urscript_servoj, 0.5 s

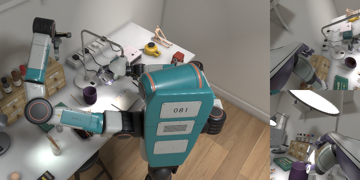R joints 92 8 -106 76 -145 -30 -104, 500 274 163, -32 79 -52, 33 61 72, 58, tips 14 10 122, 24 82 123, 6 83 122, -8 28 64, -17 31 57. L joints 24 109 23 94 108 -89 11, 413 471 451, 0 0 -100, -100 0 0, 93, tips 15 10 122, 21 -103 119, 4 -105 123, -13 -106 119, -28 -101 98. Torso joints 278. Camera -599 271 1277, 66 -11 -74, -11 -99 6
servoj([1.6129, 0.1336, -1.8575, 1.3249, -2.5226, -0.5293, -1.8065]) # right
rq_move(95) # right
set_thumb([0.014, 0.010, 0.122]) # right
set_index([0.024, 0.082, 0.123]) # right
set_middle([0.006, 0.083, 0.122]) # right
set_ring([-0.008, 0.028, 0.064]) # right
set_little([-0.017, 0.031, 0.057]) # right
servoj([0.4150, 1.9080, 0.3975, 1.6336, 1.8829, -1.5533, 0.1890]) # left
rq_move(0) # left
set_thumb([0.015, 0.010, 0.122]) # left
set_index([0.021, -0.103, 0.119]) # left
set_middle([0.004, -0.105, 0.123]) # left
set_ring([-0.013, -0.106, 0.119]) # left
set_little([-0.028, -0.101, 0.098]) # left
set_torso([0.278])

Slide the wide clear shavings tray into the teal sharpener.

servoj([1.7937, 0.2300, -2.0773, 1.3758, -2.5272, -0.5729, -2.2111]) # right
rq_move(136) # right
set_thumb([0.016, 0.029, 0.119]) # right
set_index([0.023, 0.075, 0.123]) # right
set_middle([0.006, 0.071, 0.120]) # right
set_ring([-0.008, 0.028, 0.063]) # right
servoj([0.4161, 1.9068, 0.3969, 1.6343, 1.8819, -1.5537, 0.1891]) # left
